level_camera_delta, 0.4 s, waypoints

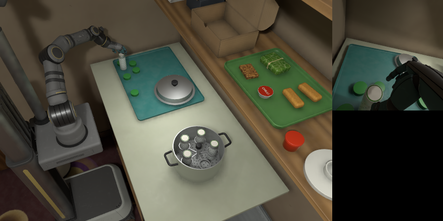R -276 1009 1314, 9 93 36, 97 -1 -23, 35, tips 12 6 104, 13 72 105, 6 37 62. Base. Camera 1952, 0 76 65, 100 1 0

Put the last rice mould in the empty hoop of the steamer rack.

R503522508501500501499t500501500i500499500m500500500 B500500500
